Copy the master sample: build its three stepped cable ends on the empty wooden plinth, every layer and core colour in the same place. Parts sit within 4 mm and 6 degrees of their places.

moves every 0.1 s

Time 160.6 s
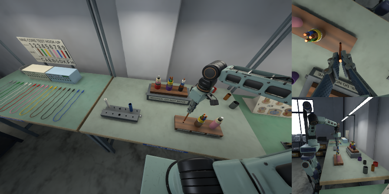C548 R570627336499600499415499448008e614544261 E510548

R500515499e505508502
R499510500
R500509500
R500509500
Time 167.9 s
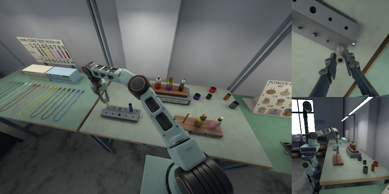C548 R421649376500600499415500448021e495573329 E510548

R500485500
R502473499
R515466496
R530466492e540469509
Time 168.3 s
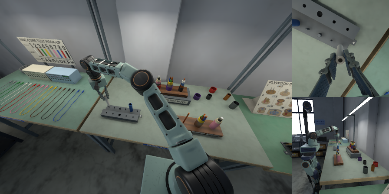C548 R426637375500600500415500448021e499566329 E510548

R542470490e552468510
R548476488499500500500e557470507
R549479487e555472502
R550479487e552474497
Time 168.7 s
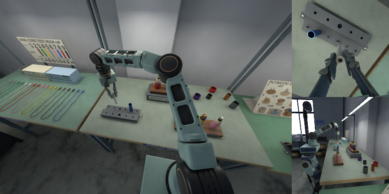C548 R445626370499600500415499448021e522552332 E510548

R550480487e550476493
R551482487e549477490
R552486487e548480487
R552490486e548483484
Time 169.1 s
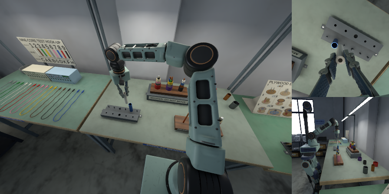C548 R467619364499600500415499448021e545541327 E510548

R553492486e547485482
R553492486e546486479
R553492487e545488476
R553492486e544491473
